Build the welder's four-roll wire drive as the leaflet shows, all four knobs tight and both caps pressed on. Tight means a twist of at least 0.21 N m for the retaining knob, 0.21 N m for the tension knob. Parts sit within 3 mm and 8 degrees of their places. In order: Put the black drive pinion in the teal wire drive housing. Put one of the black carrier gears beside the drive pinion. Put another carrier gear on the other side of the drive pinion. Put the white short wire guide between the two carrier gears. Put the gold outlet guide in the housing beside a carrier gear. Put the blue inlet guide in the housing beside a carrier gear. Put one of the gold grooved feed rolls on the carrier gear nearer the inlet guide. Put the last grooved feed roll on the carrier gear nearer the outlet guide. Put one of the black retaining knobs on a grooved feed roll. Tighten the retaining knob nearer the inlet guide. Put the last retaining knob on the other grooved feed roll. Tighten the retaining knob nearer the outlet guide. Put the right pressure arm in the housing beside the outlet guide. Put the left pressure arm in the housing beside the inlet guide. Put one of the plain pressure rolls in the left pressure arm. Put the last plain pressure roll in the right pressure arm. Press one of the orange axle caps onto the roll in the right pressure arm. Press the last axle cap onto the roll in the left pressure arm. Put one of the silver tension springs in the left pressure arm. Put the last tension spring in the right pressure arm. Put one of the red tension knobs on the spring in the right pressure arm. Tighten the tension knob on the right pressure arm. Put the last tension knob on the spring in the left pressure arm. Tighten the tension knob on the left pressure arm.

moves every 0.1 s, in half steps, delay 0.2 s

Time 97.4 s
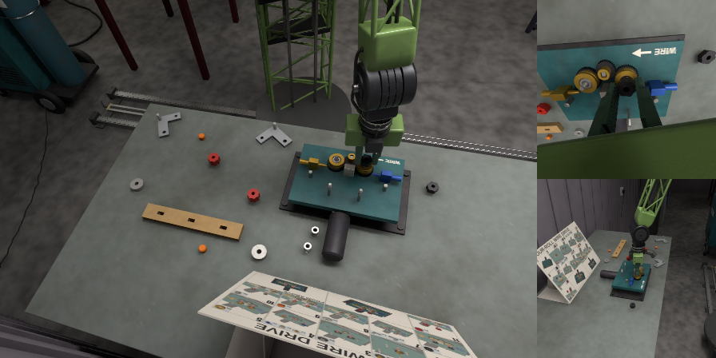C558 R541680371500600500599500486027e534513421

R500500500500578500500
R500500500500580500500
R500500500500578500500
R500500500500578500500
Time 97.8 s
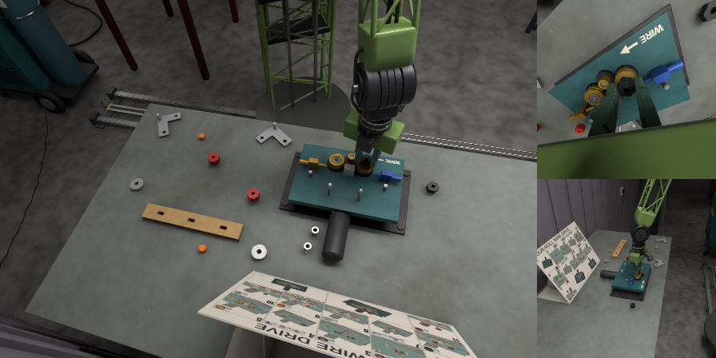C558 R541680371500600500576500435026e534513421

R500500500500580500500
R500500500500580500500
R500500500500578500500
R500500500500578500500
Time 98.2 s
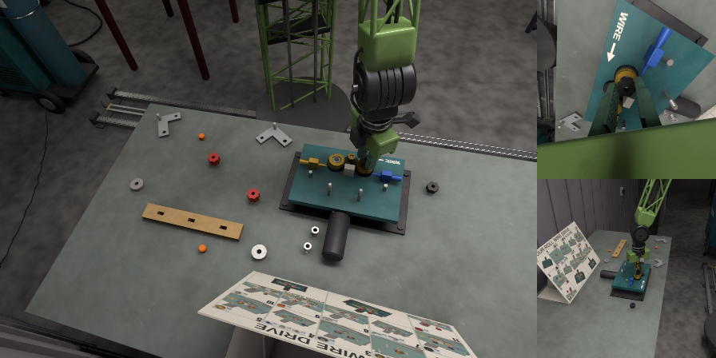C558 R541680371500600500524500403026e534513421

R500500500500580500500
R500500500500580500500
R500500500500578500500
R500500500500578500500
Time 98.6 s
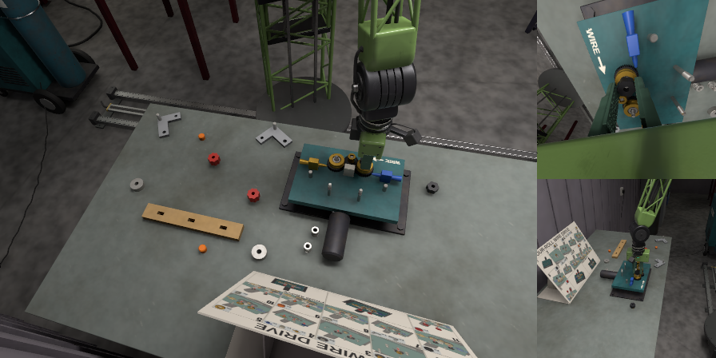C558 R541680371500600500464500407026e534513421

R500500500500580500500
R500500500500580500500
R500500500500578500500
R500500500500578500500
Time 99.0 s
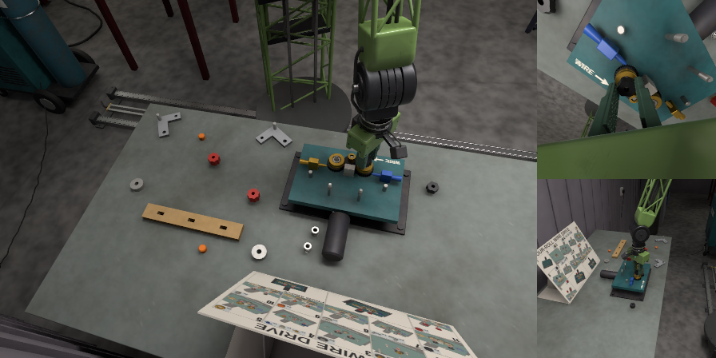C558 R541680371500600500417500445026e534513421

R500500500500580500500
R500500500500580500500
R500500500500578500500
R500500500500578500500
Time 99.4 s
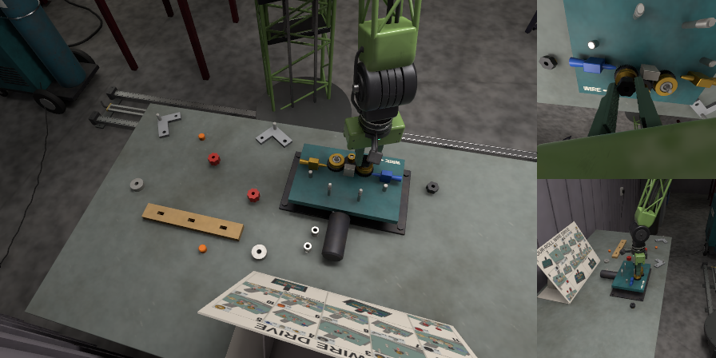C558 R541680371500600500400500503026e534513421

R500500500500578500500
R500500500500580500500
R500500500500580500500
R500500500500578500500
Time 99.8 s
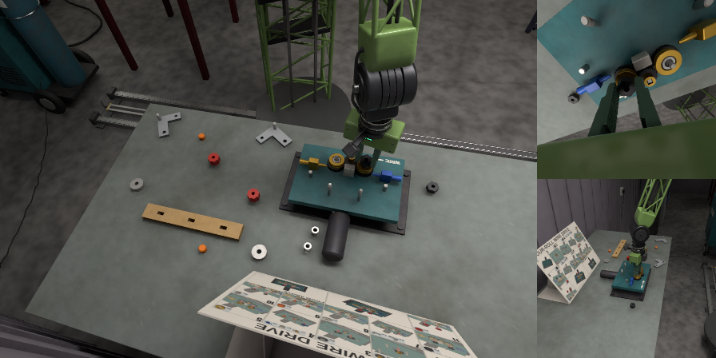C558 R541680371500600500420500560026e534513421

R500500500500578500500
R500500500500580500500
R500500500500580500500
R500500500500578500500
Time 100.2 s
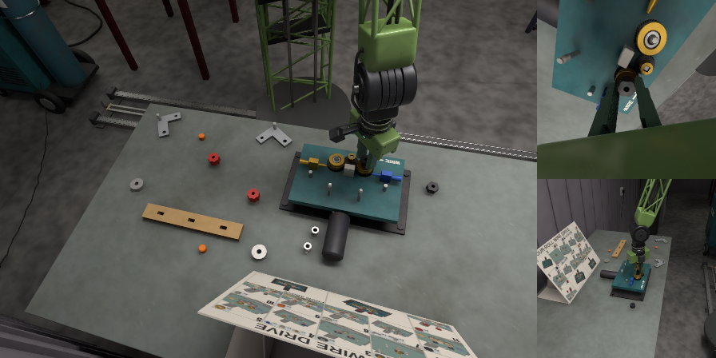C558 R541681371500600500469500595026e534513420

R500500500500578500500
R500500500500580500500
R500500500500580500500
R500500500500578500500
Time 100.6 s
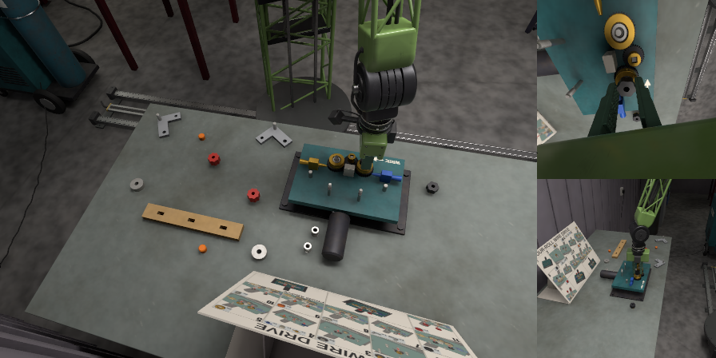C558 R541681371500600500530500595026e534513420

R500500500500578500500
R500500500500580500500
R500500500500580500500
R500500500500568500500
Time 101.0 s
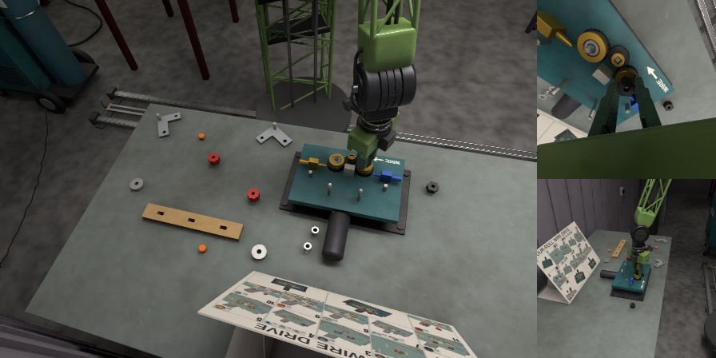C558 R541681371500600500579500561026e533513420

R500500500500538500500
hold
hold
R500500500500498500510
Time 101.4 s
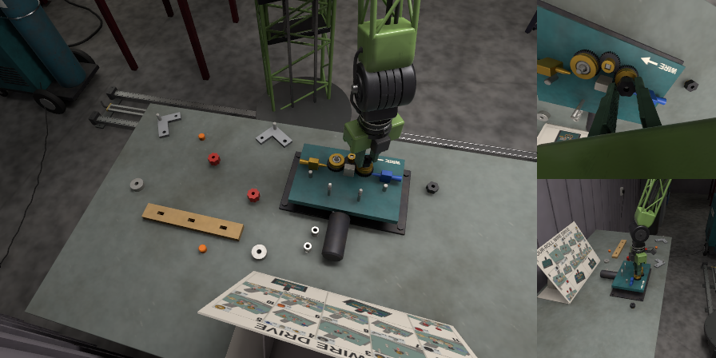C558 R541681371500600500595500532026e533513420

R500500500500494502508
R500500500500482502500
R500500500500466500500
R500500500500446498500
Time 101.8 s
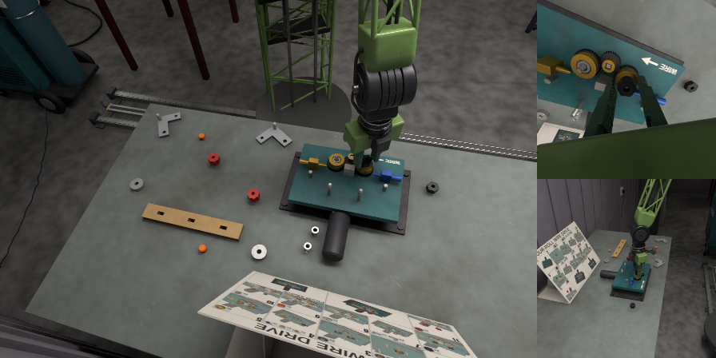C558 R541681371500600500592500539034e534513420

R500500500500430500500
R500500500500422500500
R500500500500422500500
R500500500500422500500
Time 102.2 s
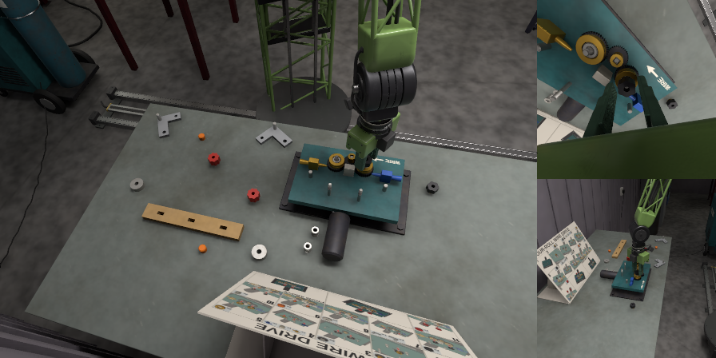C558 R541681371500600500562500578034e534513420

R500500500500422500500
R500500500500422500500
R500500500500422500500
R500500500500422500500
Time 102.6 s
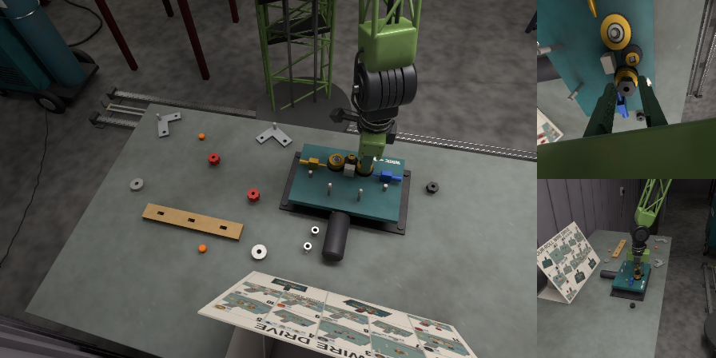C558 R541681371500600500506500600034e534513420

R500500500500422500500
R500500500500422500500
R500500500500422500500
R500500500500422500500
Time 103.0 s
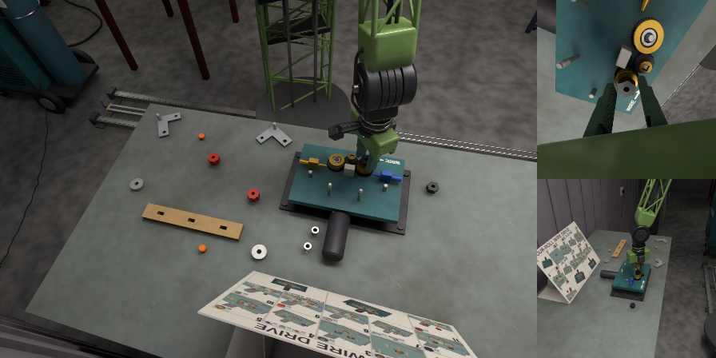C558 R541681371500600500448500585034e534513421

R500500500500424500500
R500500500502424500500
R500500500502422500500
R500500500500422500500
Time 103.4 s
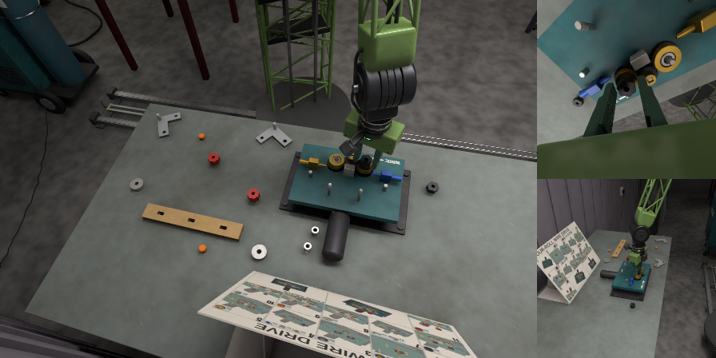C558 R541681371500600500409500541034e534513420

R500498500500422500500
R500500500500422500500
R500500500500422500500
R500500500500422500500
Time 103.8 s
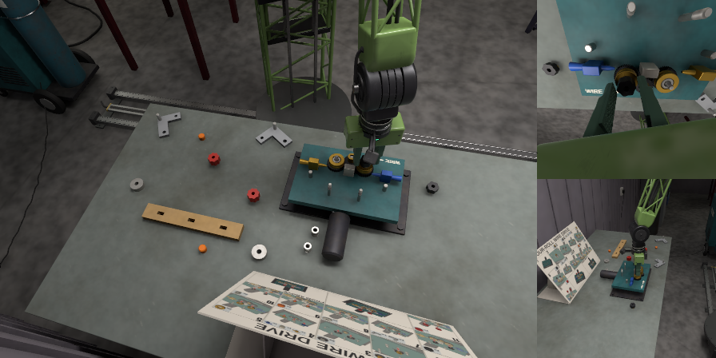C558 R541681371500600500402500481034e534513420

R500500500500422500500
R500500500500422500500
R500500500500422500500
R500500500500422500500
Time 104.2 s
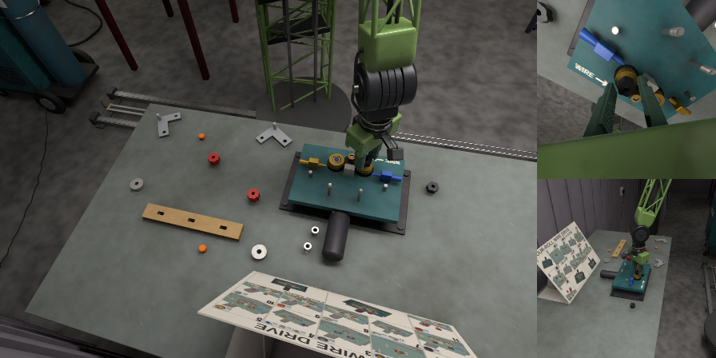C558 R541681371500600500430500428034e534513421

R500500500500422500500
R500500500500422500500
R500500500500422500500
R500500500500424500500
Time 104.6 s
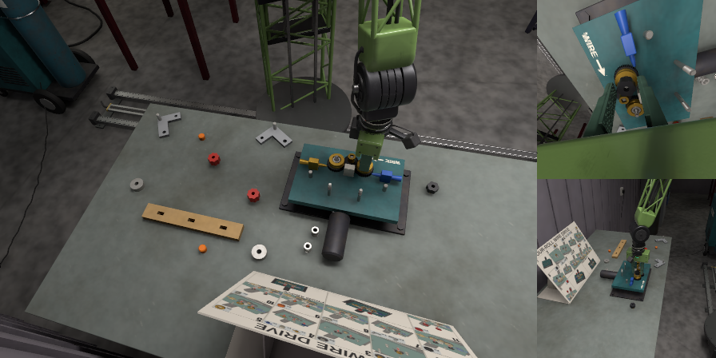C558 R541680371500600500484500401034e534513421

R500500500500424500500
R500500500500422500500
R500500500500422500500
R500500500500422500500
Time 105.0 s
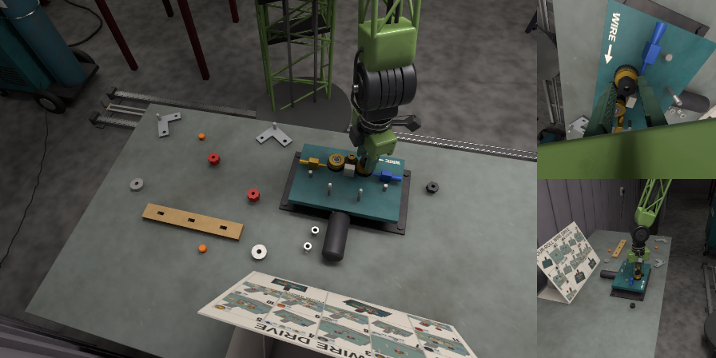C558 R541681371500600500543500410034e534513421

R500500500500422500500
R500500500500422500500
R500500500500422500500
R500500500500422500500
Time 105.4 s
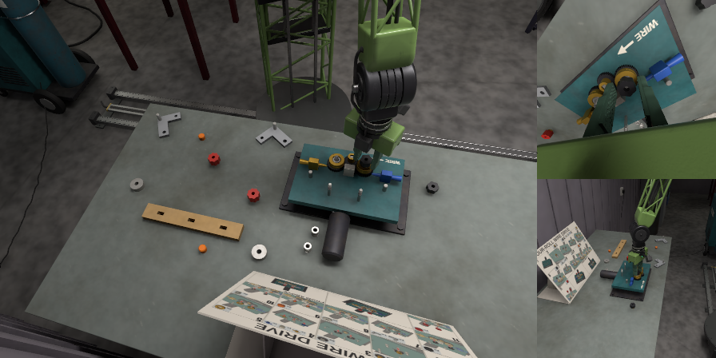C558 R541681371500600500587500450034e534513421

R500500500500432500500
R500500500500462500500
hold
hold
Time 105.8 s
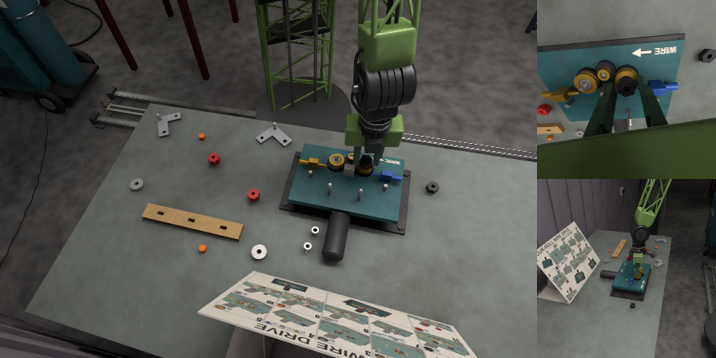C558 R541681371500600500600500495034e534513421

R500500500500502500481
R500500500500504500500
R500500500500510500500
R500500500500522500500
R500500500500546500500
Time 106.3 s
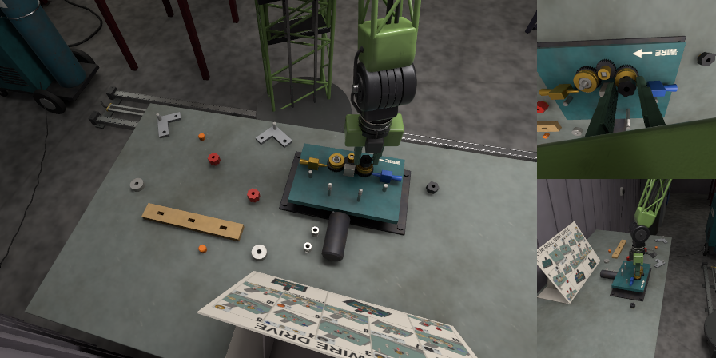C558 R541681371500600500600500493028e534513421

R500500500500568500500
R500500500500578500500
R500500500500580500500
R500500500500578500500
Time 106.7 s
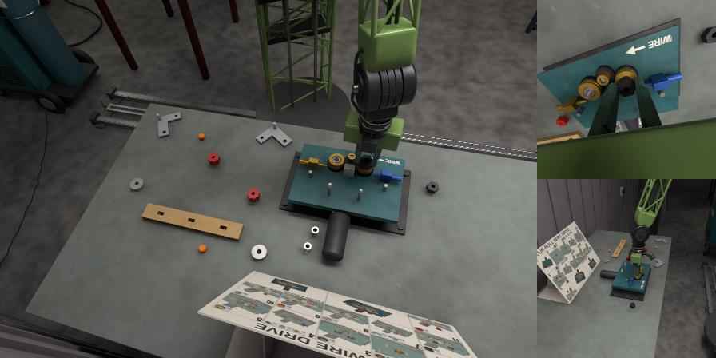C558 R541681371500600500589500454027e534513420

R500500500500578500500
R500500500500580500500
R500500500500580500500
R500500500500578500500
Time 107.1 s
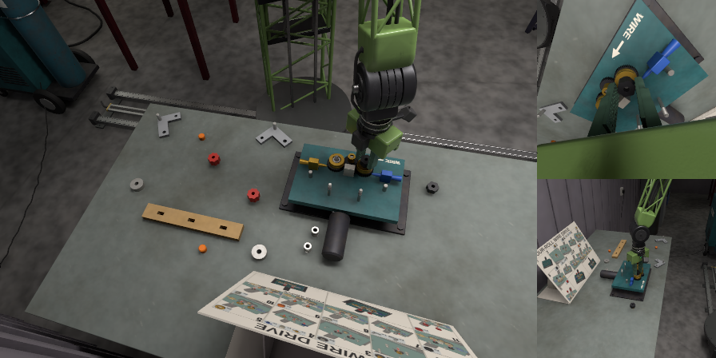C558 R541681371500600500546500411027e534513420

R500500500500578500500
R500500500500580500500
R500500500500580500500
R500500500500578500500
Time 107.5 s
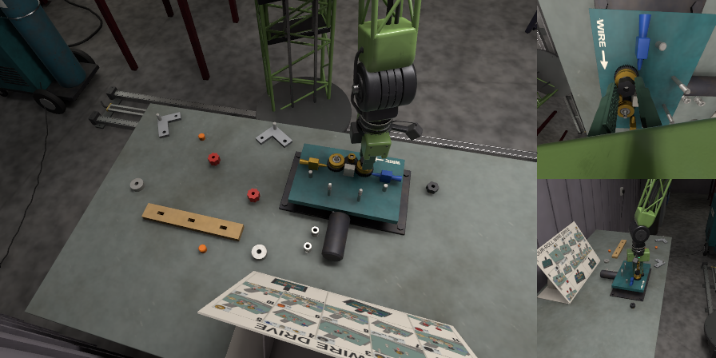C558 R541681371500600500486500401027e534513420

R500500500500578500500
R500500500500580500500
R500500500500580500500
R500500500500578500500
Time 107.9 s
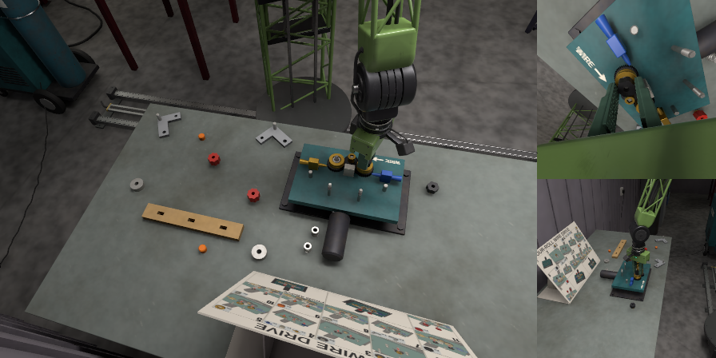C558 R541681371500600500432500427027e534513420

R500500500500578500500
R500500500500578500500
R500500500500580500500
R500500500500580500500
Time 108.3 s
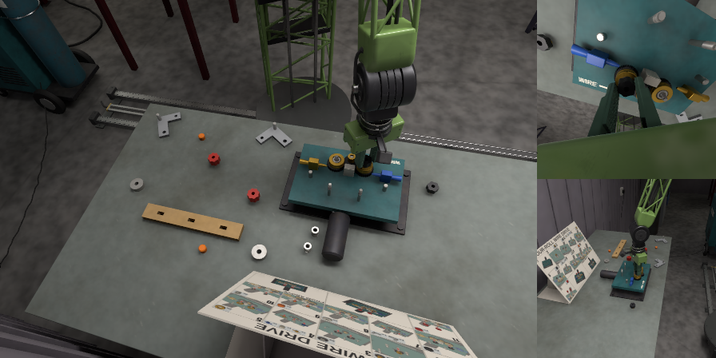C558 R541681371500600500402500480027e534513420

R500500500500578500500
R500500500500578500500
R500500500500580500500
R500500500500580500500
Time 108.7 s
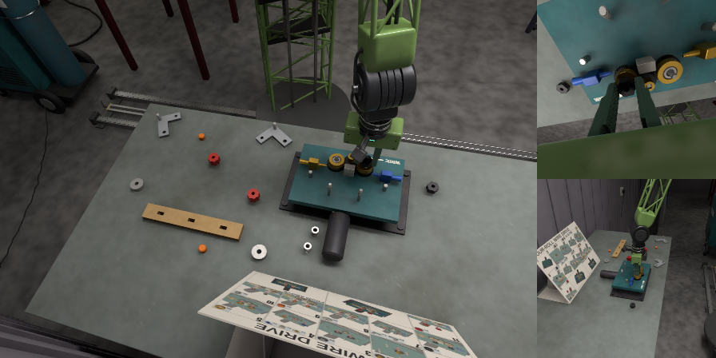C558 R541681371500600500408500540027e534513420

R500500500500578500500
R500500500500578500500
R500500500500578500500
R500500500500580500500
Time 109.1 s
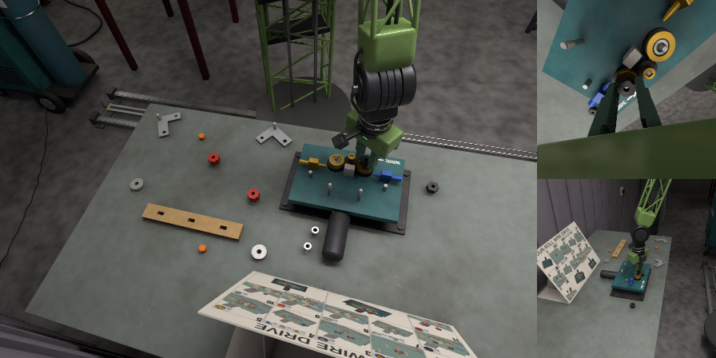C558 R541681371500600500448500586027e534513420

R500500500500580500500
R500500500500578500500
R500500500500578500500
R500500500500580500500
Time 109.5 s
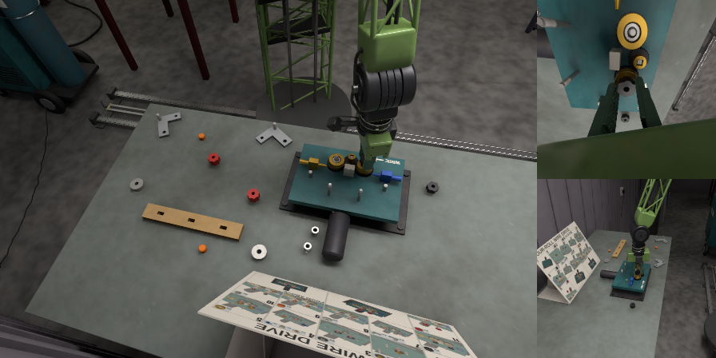C558 R541681371500600500507500600027e534513420

R500500500500580500500
R500500500500578500500
R500500500500578500500
R500500500500580500500
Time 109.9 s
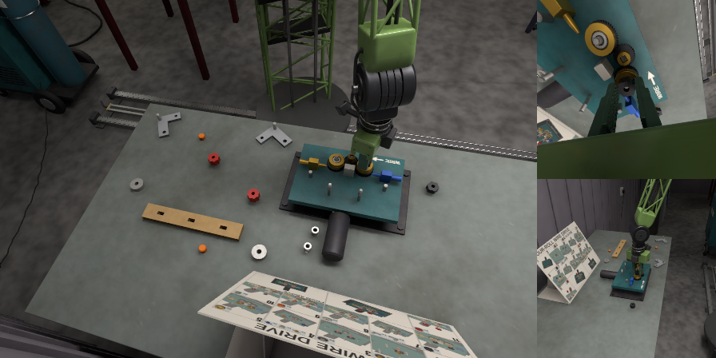C558 R541681371500600500563500577027e534513420

R500500500500570500500
R500500500500538500500
hold
hold
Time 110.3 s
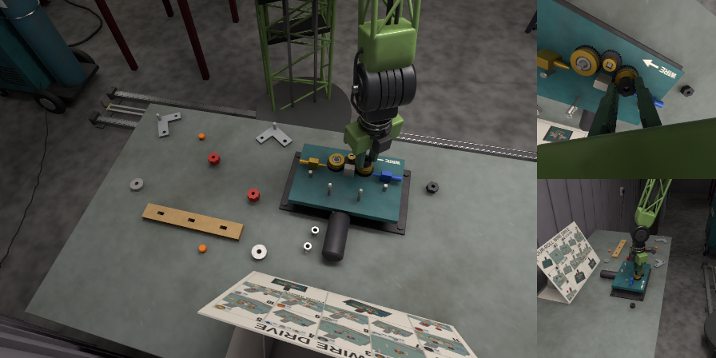C558 R541681371500600500594500534027e534513420

R500500500500498500510
R500500500500494500507
R500500500500482500500
R500500500500466500500
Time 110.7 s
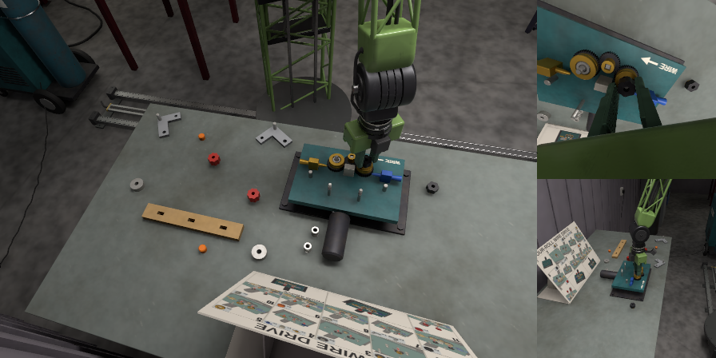C558 R541681371500600500594500533033e534513420

R500500500500444500500
R500500500500428500500
R500500500500422500500
R500500500500420500500
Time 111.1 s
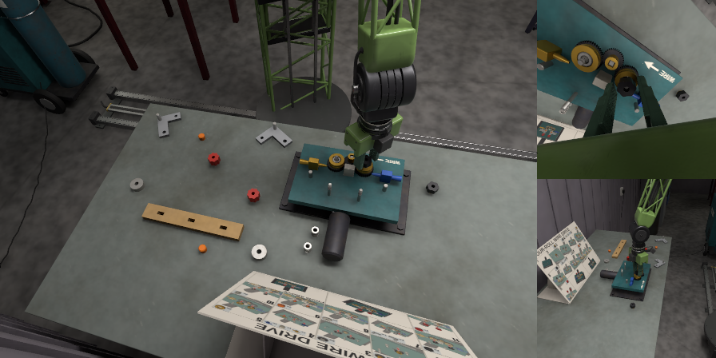C558 R541681371500600500578500563034e534513420

R500500500500420500500
R500500500500420500500
R500500500500420500500
R500500500500420500500
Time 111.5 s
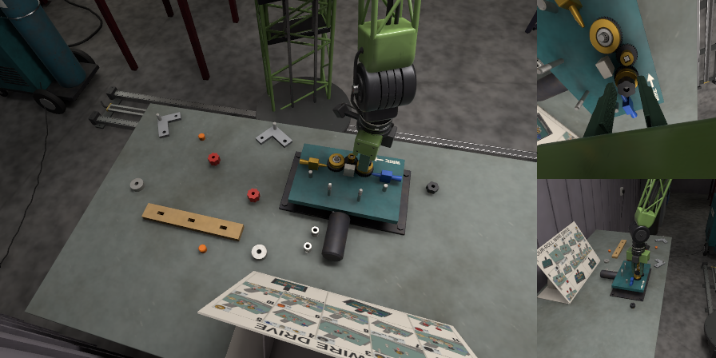C558 R541681371500600500527500596034e534513420

R500500500500420500500
R500500500500422500500
R500500500500422500500
R500500500500420500500
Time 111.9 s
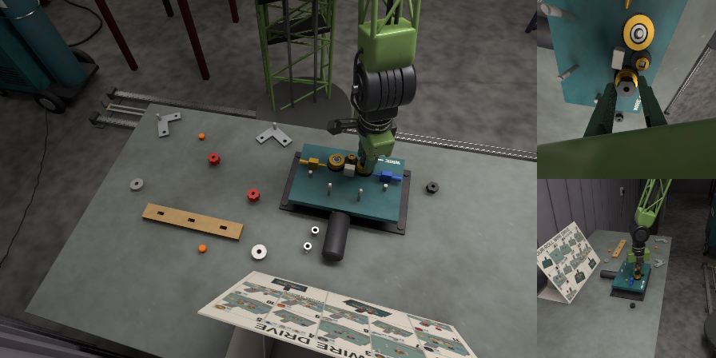C558 R541681371500600500466500594034e534513420

R500500500500420500500
R500500500500420500500
R500500500500420500500
R500500500500420500500
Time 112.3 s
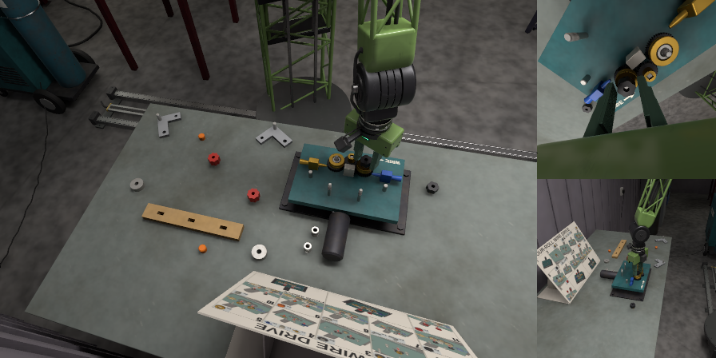C558 R541681371500600500418500557034e534513420

R500500500500420500500
R500500500500420500500
R500500500500428500500
R500500500500458500500
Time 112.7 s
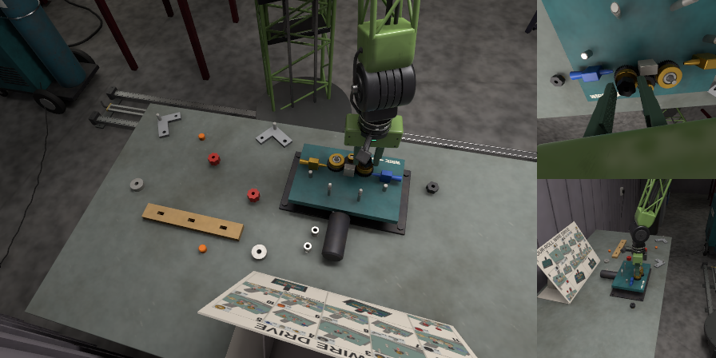C558 R541681371500600500400500498034e533513420

hold
hold
R500500500500502500481
hold
